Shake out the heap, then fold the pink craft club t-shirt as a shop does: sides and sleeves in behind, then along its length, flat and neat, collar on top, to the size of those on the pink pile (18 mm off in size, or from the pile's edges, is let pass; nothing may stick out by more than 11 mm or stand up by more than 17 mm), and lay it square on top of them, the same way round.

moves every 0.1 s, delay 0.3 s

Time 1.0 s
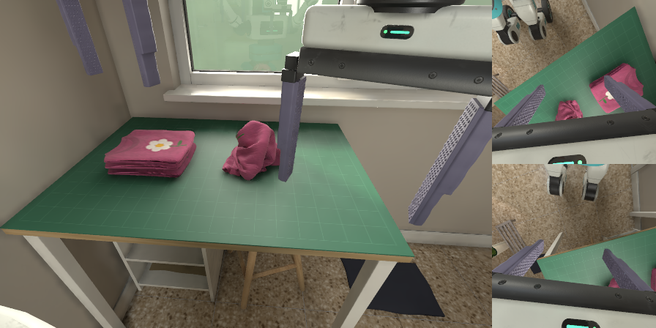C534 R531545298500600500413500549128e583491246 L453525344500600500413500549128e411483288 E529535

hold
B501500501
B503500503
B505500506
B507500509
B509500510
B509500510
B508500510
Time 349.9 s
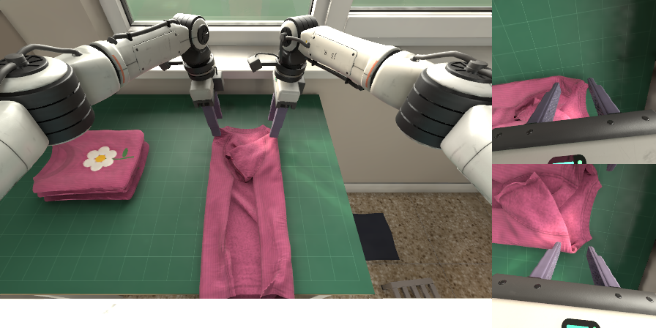C555 R524625369490599500500500600057e564548303 L483625371511599500500500600059e445546303 E500555

R499510500 L500510500
R500509501 L500509500
R500507500 L500507500
R500505500 L500504500
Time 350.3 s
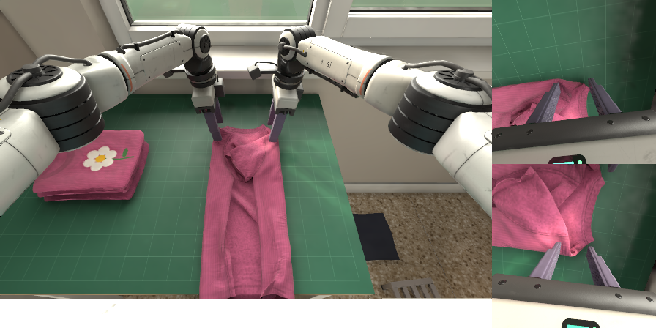C555 R523630369490599500500500600057e562550303 L483630371511599500500500600062e447548303 E500555

hold
hold
hold
R500503500500500500497 L500502500500500500496
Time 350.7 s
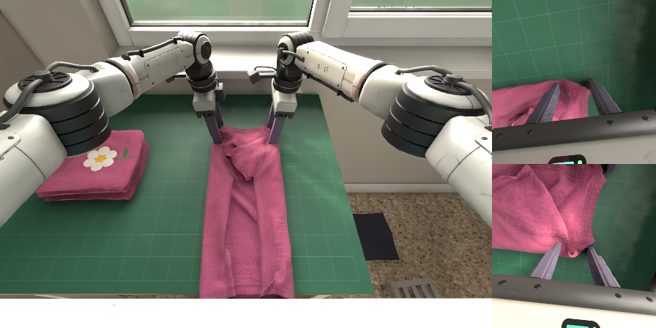C554 R523632370490599500500500600057e560551303 L483632371511599500500500600062e447549303 E500555

R500503499500500500491 L500502499500500500488
R500503498 L500502498e495496501
R500503497501500500490 L500502497500500500479e493497501
R500504496501500500490 L500501498e493498501
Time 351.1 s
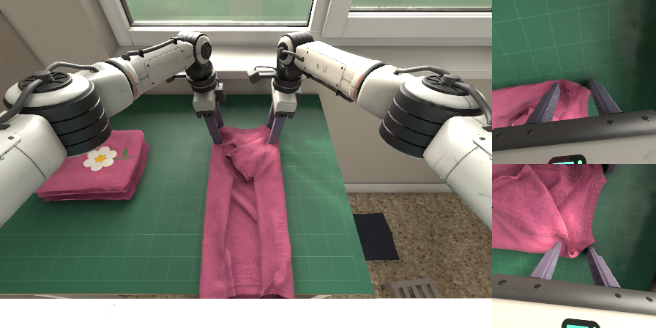C555 R523632369490599500500500600057e560550303 L483632370511599500500500600062e447549303 E500555

R500503497500500500490 L500502498500500500490
R500503497500500500490 L500502497
R500503497500500501490 L500502497500500500490
R500503497500500501490 L500502496
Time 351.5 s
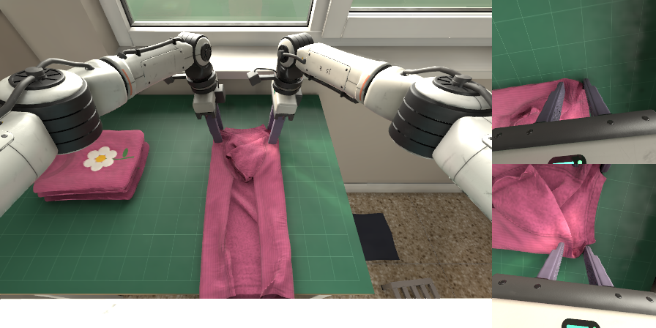C554 R523632368490600500500500600037e564551303 L483632369511599500500500600032e445548303 E500555

R500503497501500500490 L500502496500500500490
R500503497501500500490 L500502495500500500500
R501503497500500500491 L499502496500500500494
R501503497500500500493 L499502496
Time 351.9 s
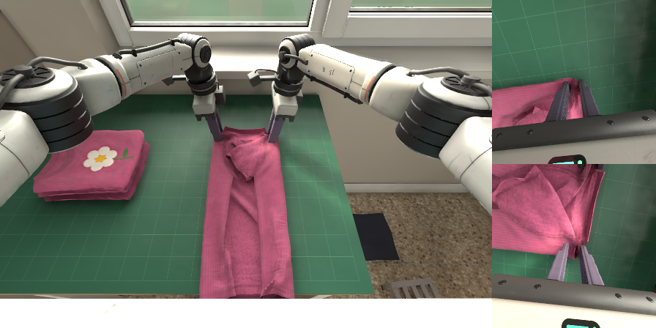C555 R523632367490599500500500600017e567551303 L483632367511599500500500600012e441548303 E500555

R501503497 L499502497
R501503497 L500502497
R501504497
hold
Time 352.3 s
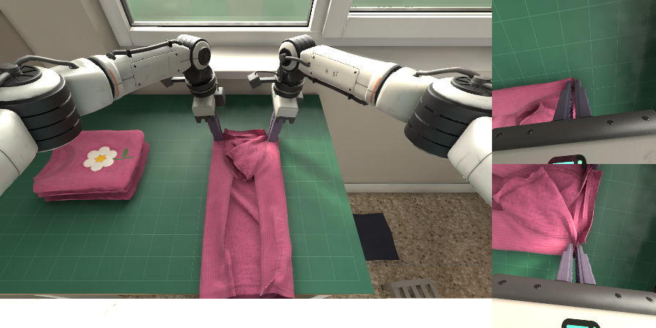C555 R523632365489599501500499600007e569551302 L483632366511599500500500600005e438547303 E500555

L500503498
hold
hold
hold
R501501496 L500500497
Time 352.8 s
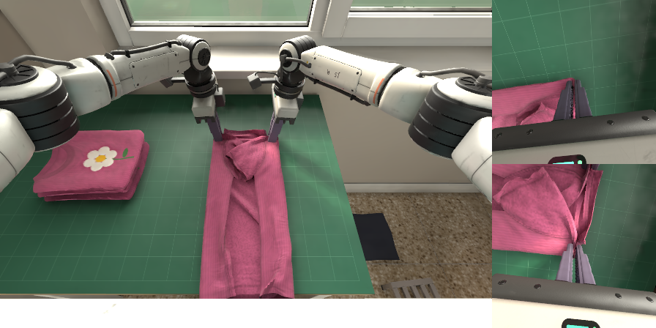C555 R523632365489599501500499600006e570551302 L483632366511599501500499600005e438547303 E500555

R501499494 L500498495
R501496493 L500494493
R501492492 L500491492
R500490491499500500495 L500489491
R500489491 L499489491
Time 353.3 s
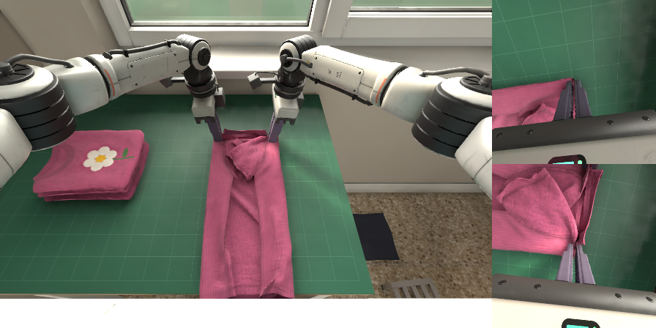C555 R523631364489599501500499600006e573550302 L483631364511599500500500600005e435546303 E500555

R501489492 L500489492
R501489492 L500489492
R500492493 L500491493
R499494496 L500494496
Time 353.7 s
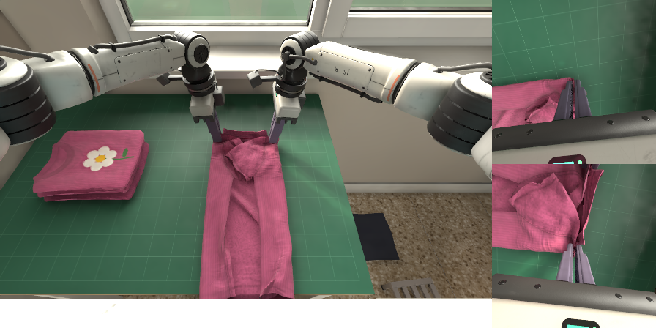C555 R524627360489599500499500600004e578548302 L483627361511599500500500600005e430543303 E500555

R500497498 L500497498
hold
hold
hold
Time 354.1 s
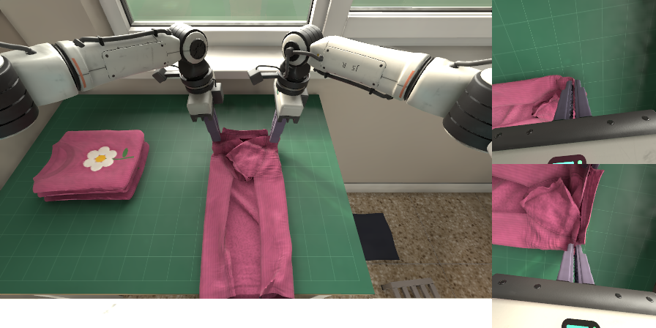C555 R523624358489599500499500600004e580547302 L483623358511599500500500600005e428542303 E500555

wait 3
R500499499 L500499499501500500500
R500497497501500500500 L500497497
R500494495503501500500 L500494495502500500500
R500492492503500500500 L500493492503500500500
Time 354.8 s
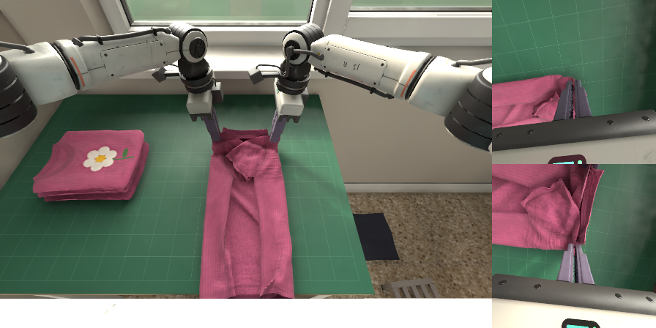C555 R523623357489599500500500600004e580547301 L483623358511599500500500600005e428542302 E500555

R500490490503500500500 L500491489504500500500
R500489488504500500500 L500489487505500500500
R501487486505500500500 L500486485505500500500
R501485484506500500500 L500486484505500500500e483485495
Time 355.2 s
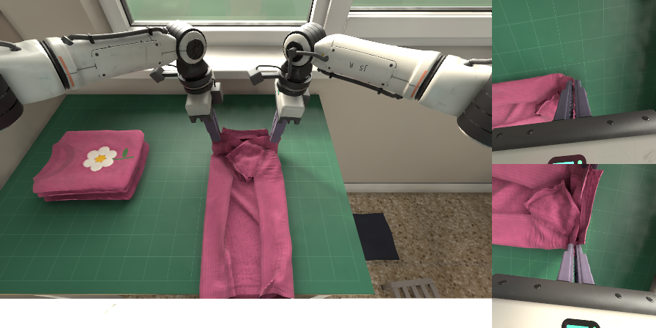C555 R523620355489599504500496600004e585545300 L483621355511599504500496600005e422539301 E500555

R500485484506500500500 L500485484506500500500e483486494
R500486484506500500500 L500485483506500500500e485489494
R500485484506500500500 L500485484505500500500e487489494
R500485483506500500500 L500486484505500500500
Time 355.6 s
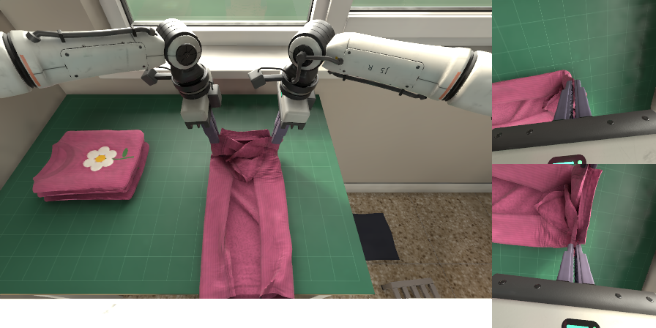C555 R524614349489599513500487599004e594541298 L483614349511599513500487599005e414533299 E500555

R500486483506500500500 L499486483506500500500
R500485484506500500500 L500485483506500500500
R500485484506500500500 L500485483506500501500
R500486484507500500500 L500485483507500501500
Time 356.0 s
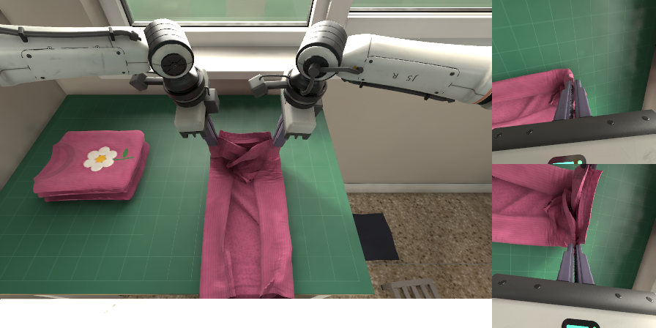C555 R524608341489597523500477597004e600539295 L483608342511597522500478598005e408529296 E500555

R500486484507500499500 L500486483507500500500
R500486483507500499500 L500486483507500500500
R500486483507500500500 L500486483507500500500
R501486483507500500500 L500486483507500500500
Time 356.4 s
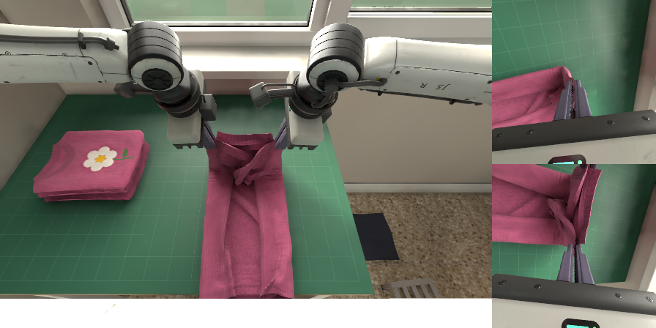C555 R523602334489594532500467595004e604536293 L483602334510594532500468595005e404526293 E500555

R501485484507500500500 L500486483507500500500
R500486484507500500500 L500486483507500500500
R500488484507500500500 L500487484506500500500e501489498
R500489486506500499500 L500489486506500501500e502490500
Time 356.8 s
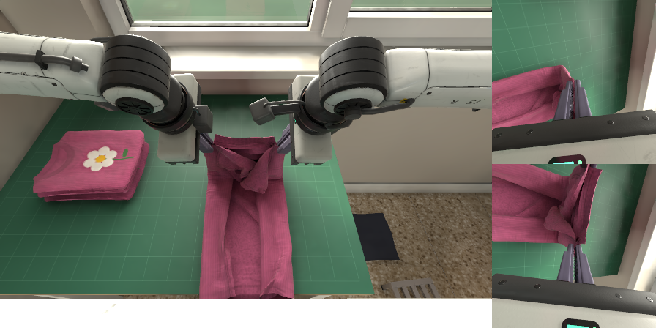C555 R524596327489590542500457590004e606533292 L483596327511590542500457590005e402523291 E500555

R500491488505500500500 L500491488505500501500
R500493491504500500500 L500492491504500500500
R500495493 L500495493
R499496495502500500500 L500497495501500500500
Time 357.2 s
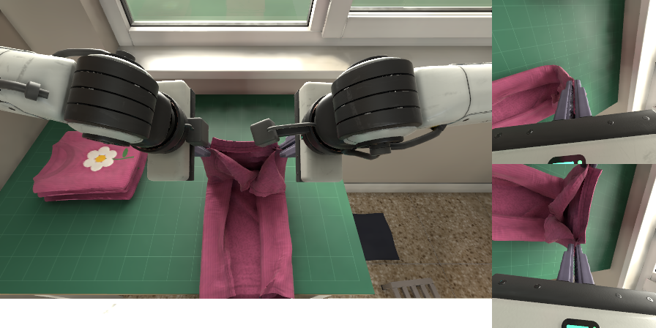C555 R524590320489585551500449586004e606532292 L483590320510585551500448586005e402519291 E500555

hold
L500499500
hold
hold
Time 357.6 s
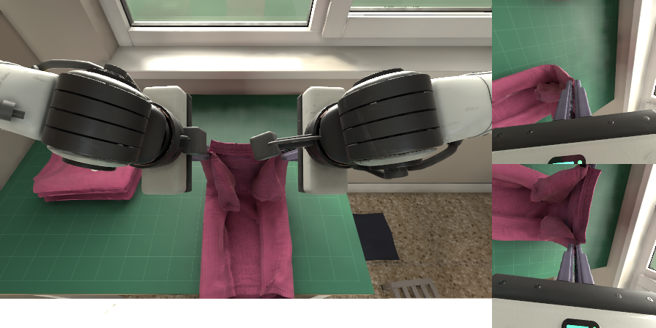C555 R523588317489583554500445584004e605531292 L483588317511584554500446584005e402519291 E500555

hold
hold
hold
hold
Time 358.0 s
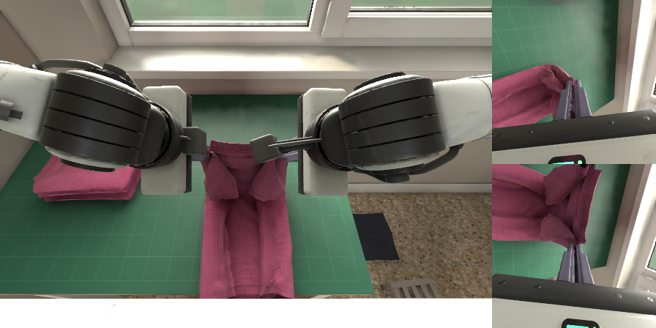C555 R523588317489583554500445584004e605531292 L483588318511584554500446584005e402519291 E500555

hold
hold
hold
hold
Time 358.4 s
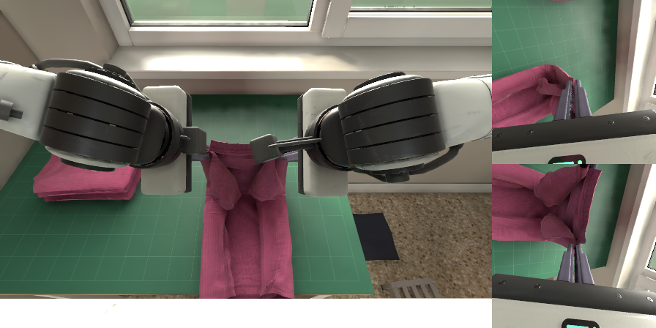C555 R523588317489583554500445584004e605531292 L483588318511584554500446584005e402519291 E500555

hold
hold
hold
hold
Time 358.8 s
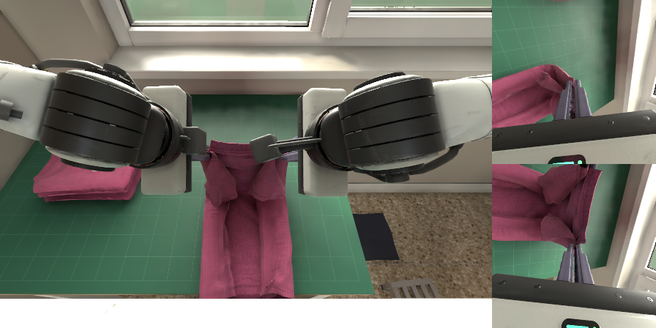C555 R523588317489583554500445584004e605531292 L483588318511584554500446584005e402519291 E500555

hold
hold
hold
hold
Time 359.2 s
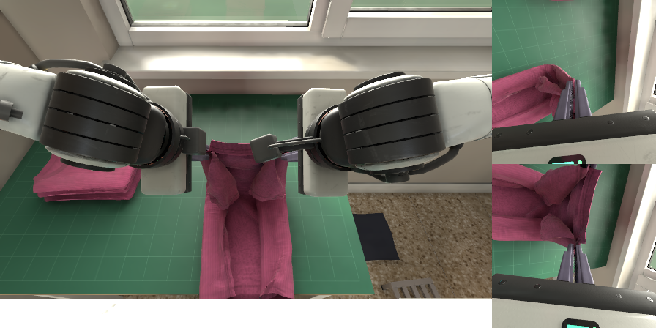C555 R523588317489583554500445584004e605531292 L483588318511584554500446584005e402519291 E500555

hold
hold
hold
hold
hold
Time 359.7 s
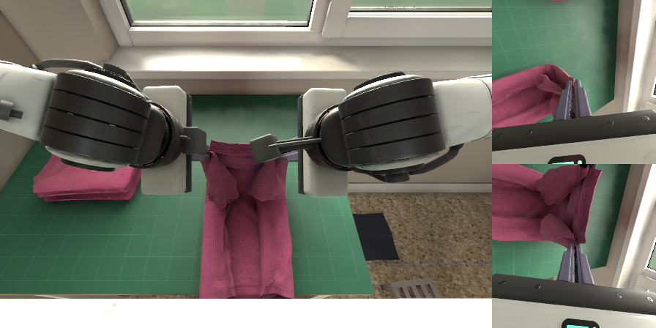C555 R523588317489583554500445584004e605531292 L483588318511584554500446584005e402519291 E500555

hold
hold
hold
hold
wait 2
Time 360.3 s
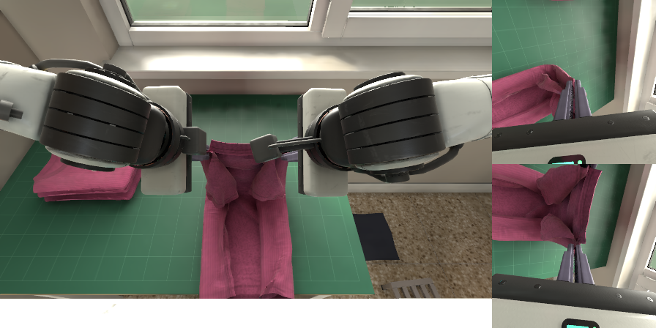C555 R523588317489583554500445584004e605531292 L483588318511584554500446584005e402519291 E500555

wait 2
R500500501 L500500501 B499500500
R500500502 L500500502 B498500500
R501500503 L500500502 B497500500
R501500504 L500500503 B496500500
R500500504 L500500504 B496500500
R500500504 L500500505 B495500500
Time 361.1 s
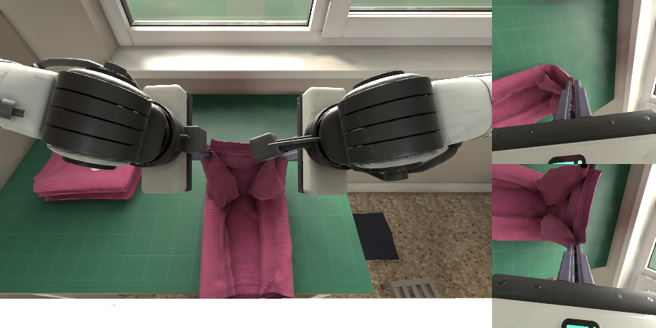C555 R524588318489583554500445584004e605531292 L483588318511584554500446584005e402519291 E500555

R500500506 L500500506 B494500500
R500499507 L500500506 B494500500
R500499507 L500500507 B493500500
R500500508 L500500508 B492500500
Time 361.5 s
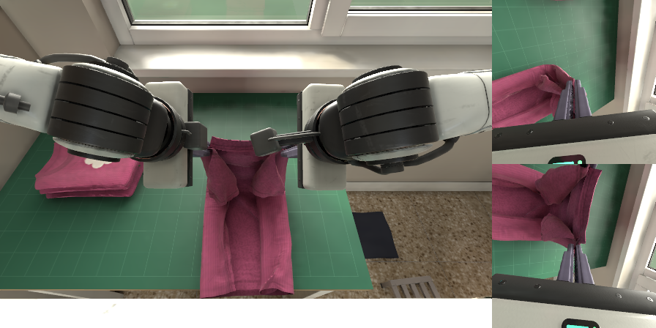C555 R524588320489583554500445584004e606531292 L483588320511584554500446584005e402519291 E500555

R500500508 L500500508 B491500500
R500500509 L500499509 B491500500
R500500510 L500500510 B490500500
R500500511 L500500511 B489500500
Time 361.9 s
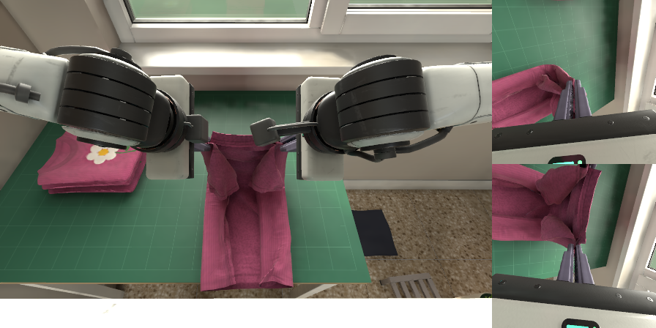C555 R524588324489583554500445584004e606531292 L483588324511584554500446584005e402519291 E500555

R500500511 L499500511 B488500500
R500500512 L500500512 B488500500
R500500513e499495500 L500500513 B488500500
R500500513e500496500 L500500513 B487500500
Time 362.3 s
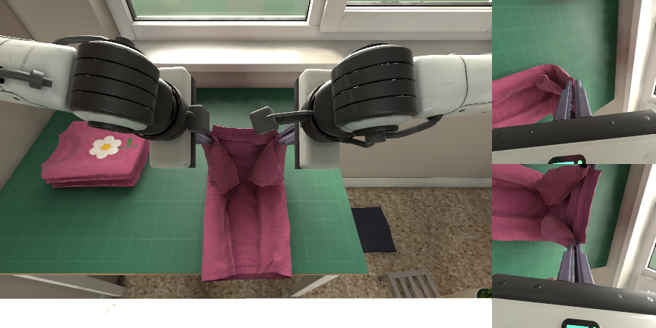C555 R524588328489583554500446584004e606532292 L483588328511584554500446584005e402520291 E500555

R500499513 L500499513 B486500500
R500499514 L500499514 B486500500
R500499515 L500500514 B486500500
R500500515 L500500515e503497501 B485500500
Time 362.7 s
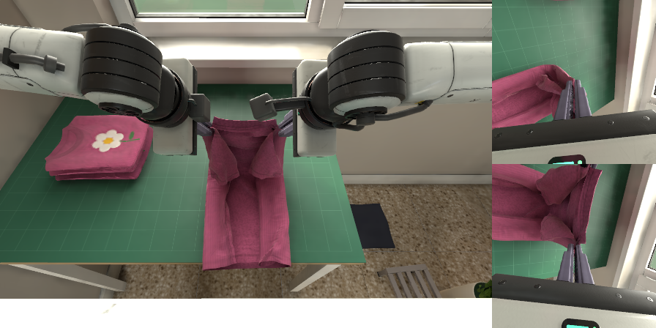C555 R524588334489583554500446584004e606531292 L483588334511584554500446584005e402520291 E500555

R500500515 L500500515 B484500501
R500500515 L500499515501500500500 B484500501
R500500516 L499500516 B484500500
R500500516 L500500517 B484500500
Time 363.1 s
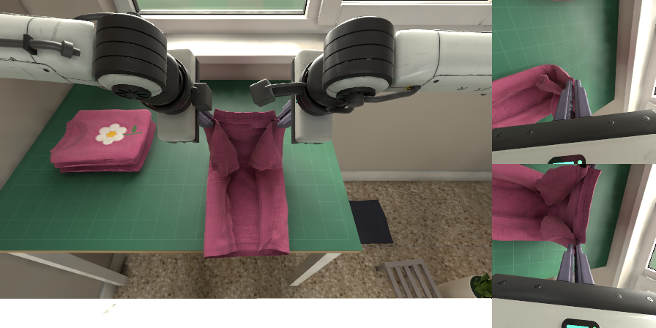C555 R524588341489583554500446584004e605531292 L483588341511584554500446584005e403520292 E500555

R500499516 L501499517 B484500500
R500499517 L500499517 B483500500
R500500517 L499500517 B483500500
R500500517 L500500517 B483500500
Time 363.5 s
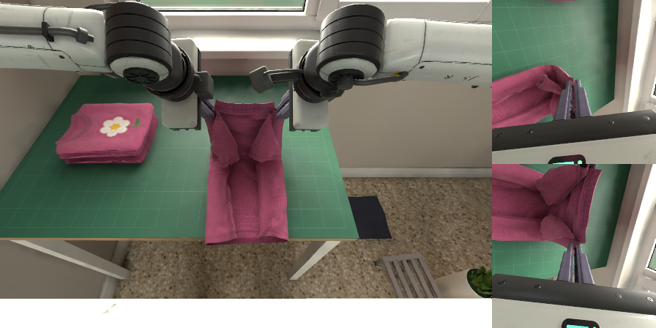C555 R524588348489583554500446584004e604531293 L483588348511584554500446584005e404521293 E500555

R500500517 L500500517 B483500500
R500500518 L500500517 B482500500
R500499517 L500500517 B482500500
R500499517 L500499517 B483500500
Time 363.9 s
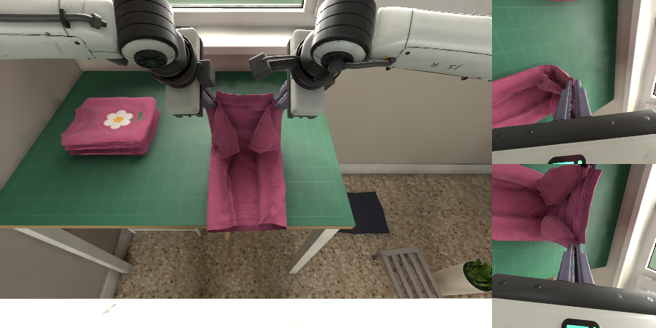C555 R524588354489583554500446584004e602532295 L483588355511583554500446584005e405521294 E500555

R500500517 L500500517 B483500500
R500501518 L500500517e507497503 B483500500
R500500517 L500500517e507498503 B483500500
R500499517 L499499517 B483500500
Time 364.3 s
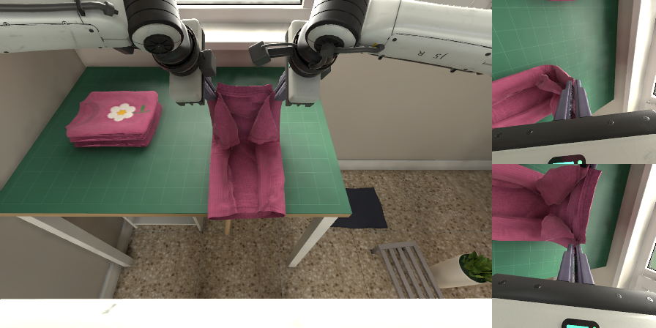C555 R524588363489583554500446584004e599532295 L483588363511584554500446584005e408523295 E500555

R500499517 L500500516 B483500500
R500500516 L500499516 B483500500
R500500516 L500499516 B483500500
R500500516 L500500516 B484500500
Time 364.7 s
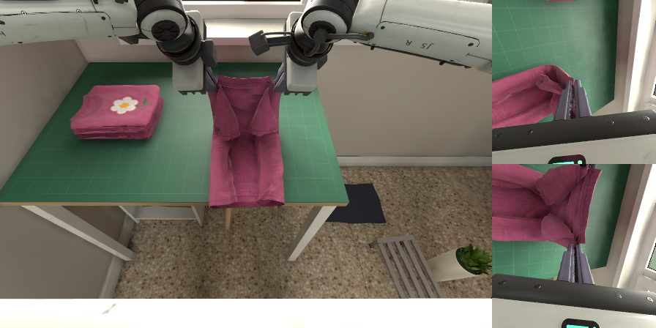C555 R524588370489583554500446584004e596532297 L483588370511584554500446584005e411522297 E500555

R500499515 L500501516 B485500500
R500500515 L500500516 B485500500
R500500515 L500499515 B485500501
R500500514 L500499514 B485500501
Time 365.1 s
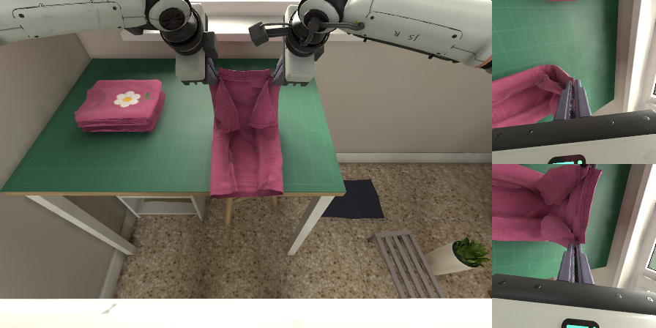C555 R524588377489583554500446584004e593533299 L483588377511584554500446584005e414524298 E500555

R500500514 L499500514 B486500500
R500500514 L500500513 B486500500
R500499513 L500500513 B487500500
R500499512 L500500512 B488500500
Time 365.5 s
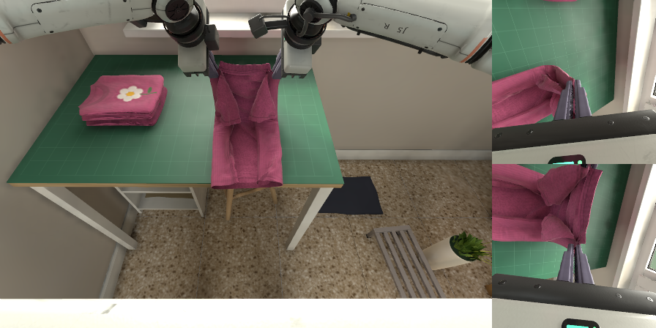C555 R524588384489583554500446584004e589533300 L483588384511584554500446584005e418525300 E500555

R500500512 L500500512 B488500500
R501501512 L500500512 B489500500
R501500510 L500500510 B489500500
R500500510 L500500510 B490500500
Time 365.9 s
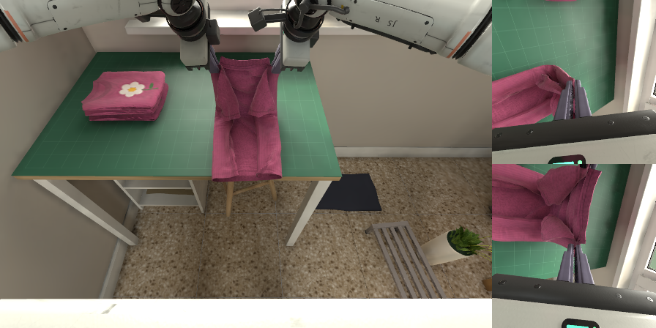C555 R523588389489583554500446584004e586533301 L483588389511584554500446584005e422526301 E500555

R500500509 L499500509 B491500500
R500499509 L500499508e507498502 B492500500
R500500508 L500500508 B492500500
R500500507 L500499508 B493500500
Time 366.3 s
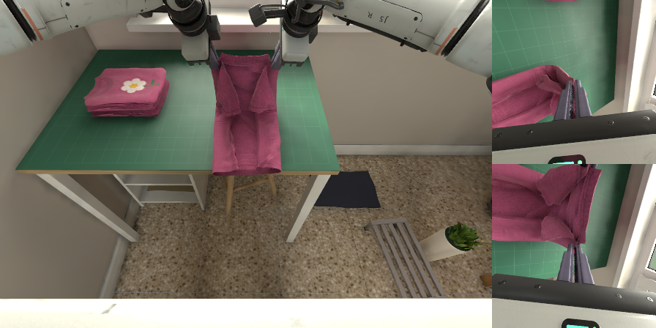C555 R524588393489583554500445584004e582534302 L483588393511583554500446584005e425527302 E500555

R500500506 L500500506 B493500500
R500500506 L500500506 B494500500
R500499505 L500500505 B495500500
R500499504 L500500504 B496500500
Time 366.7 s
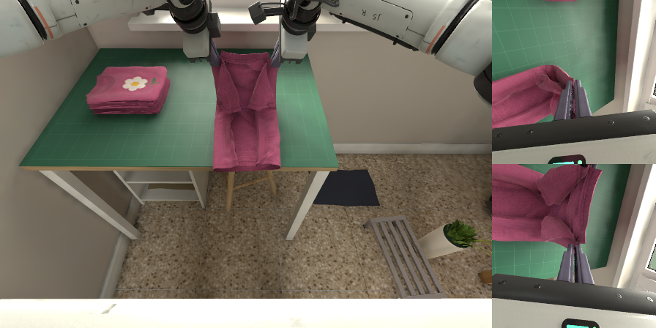C555 R524588396489583554500446584004e580534303 L483588397511583554500446584005e428528303 E500555

R500500504 L500500503 B497500500
B498500500
R500500501 L500500501
R500500501 L500500501 B499500500
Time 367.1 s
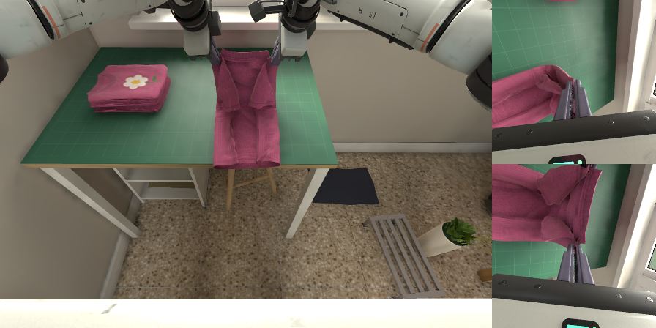C555 R524588398489583554500445584004e578534303 L483588398511583554500446584005e429528303 E500555

hold
hold
hold
hold
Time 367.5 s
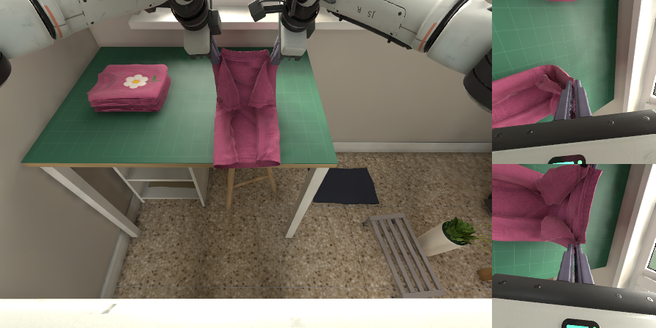C555 R524588399489583554500445584004e577534303 L483588399511583554500446584005e430528303 E500555

R500500500 L500500500
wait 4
R500501499 L500501499
R500503498 L500503498
R501505497 L500505496
R500507495501500500500 L500507495501500500500
R500509493501499501500 L500509494
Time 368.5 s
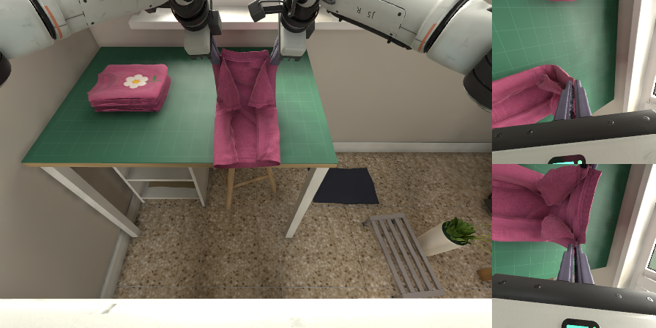C555 R524589398489583554500445584004e578534303 L483589398511583554500446584005e429528303 E500555

R501511492501499501500 L500511493501500500500
R501513491501500501500 L500513491501500500500
R500514489502500501500 L500514489502500500500
R500513488 L501514487502500500500
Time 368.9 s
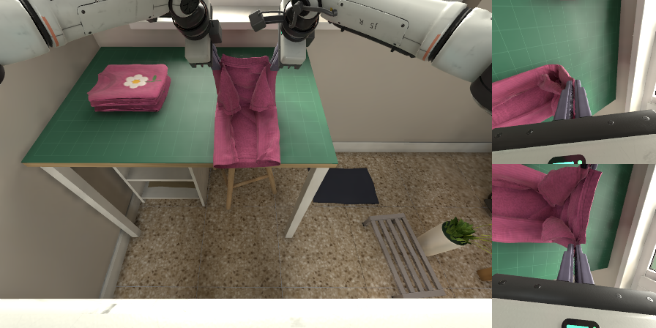C555 R524593395488582555500444583004e582536302 L483592396511583555500444583005e426530302 E500555

R501514487501499501500 L501514487502500500500
R500514487502499501500 L500514487
R500514486 L500514487501500500500
R500513486502500500500 L501513487502500500500
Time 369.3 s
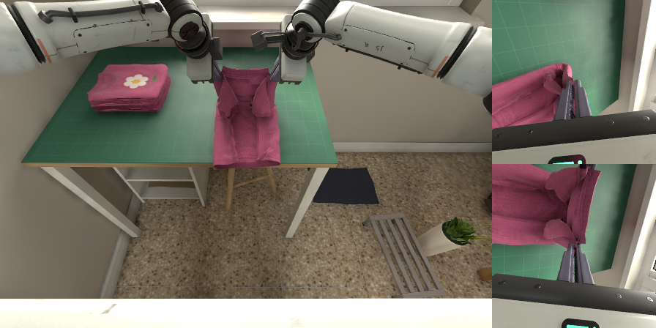C555 R524599390487581557500442582004e587539300 L484598391511581558500442581005e422532301 E500555

R500513486502499501500 L500513486502500500500
R500513486502499501500 L500513485502500500500e492502497
R501513485 L500513485
R501512485502500501500 L500512485501500500500
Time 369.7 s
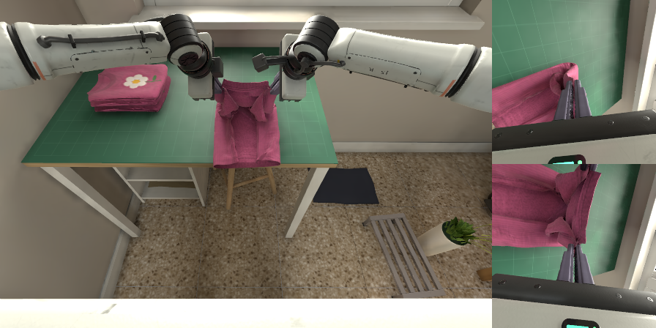C555 R524604384485579560500440580004e593543298 L484604385511579560500440580005e418534300 E500555

R500512485 L500513484502500500500
R500511484502499501500 L500511484
R500510484 L500511484502500500500
R501511484502499500500 L500511484
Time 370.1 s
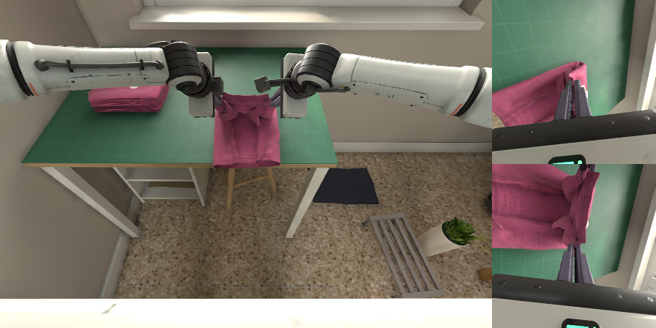C555 R524610378484577561501438578004e597546296 L484610378511578562500438578005e415536299 E500555

R500510484502499501500 L500510484502500501500
R501510484502500501500 L501509484
R501509483502500501500 L501510483502500500500
R500508483502499501500 L501509484
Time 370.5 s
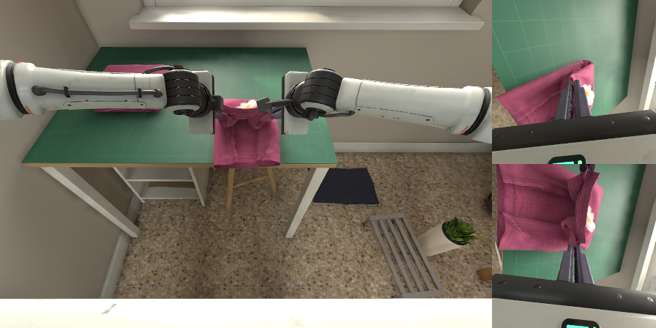C555 R524615371482575563500436577004e601549293 L484614371510576564500435576005e412539298 E500555

R501508484502499501500 L501508484502500500500e496503498
R501507486 L501507485
R501506487501499500500 L501505487501500500500
R500504489501499500500 L500504489501500500500
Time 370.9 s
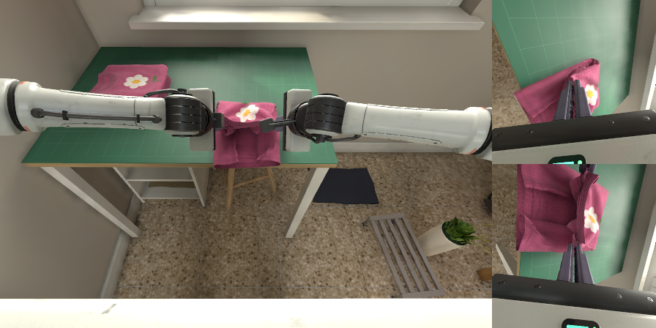C555 R524618363481573565500433575004e605553290 L484618364511574566500433574005e410542297 E500555

R500504491 L500504491
R500503494501500501500 L501503493
R500502496 L500502496
L500501498
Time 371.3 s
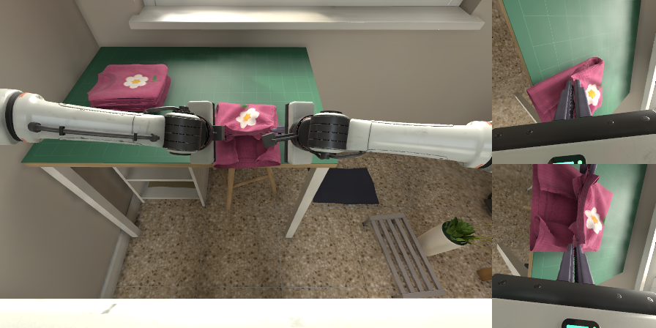C555 R524620359480572566500433574004e607555288 L484620359511573568500432573005e409544296 E500555

R500500499
hold
hold
hold
hold
